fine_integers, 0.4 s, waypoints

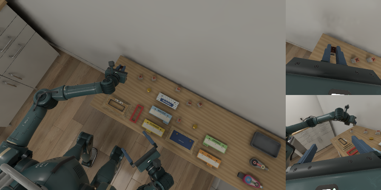R 337 -239 207, 47 86 -19, 87 -49 -9, 110. L 684 -8 83, 75 7 -65, 9 -100 1, 16. Base. Camera 393 -254 1014, 20 8 -98, 38 -92 0
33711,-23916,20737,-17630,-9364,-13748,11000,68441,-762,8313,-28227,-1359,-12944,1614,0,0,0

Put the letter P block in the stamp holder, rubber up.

33714,-23916,20757,-17632,-9361,-13745,11000,56828,-5300,12624,-28742,192,-13080,1002,-2,0,0
